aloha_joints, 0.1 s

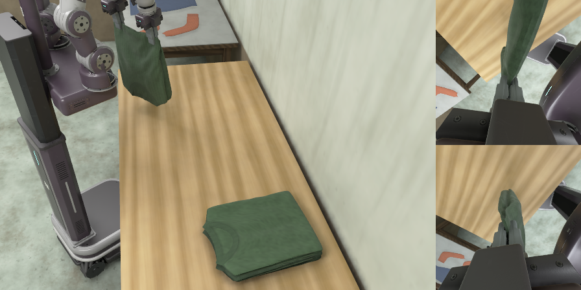R joints -4 -19 19 122 1 50 83, 320 -165 1221, 14 3 -99, -97 -18 -14, 8. L joints -40 -11 14 121 -8 52 -35, 287 31 1220, 14 3 -99, -97 -17 -14, 7. Torso joints 825. Base. Camera -454 -1396 1955, 51 54 -67, 75 -66 4
[-0.698, -0.199, 0.241, 2.114, -0.144, 0.899, -0.613, 0.08, -0.077, -0.338, 0.340, 2.131, 0.025, 0.869, 1.450, 0.09, 0.825, 0.000, 0.000, 0.000]

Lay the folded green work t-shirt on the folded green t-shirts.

[-0.696, -0.207, 0.215, 2.094, -0.125, 0.955, -0.680, 0.05, -0.080, -0.329, 0.224, 2.190, 0.016, 0.924, 1.510, 0.05, 0.825, 0.000, 0.000, 0.000]
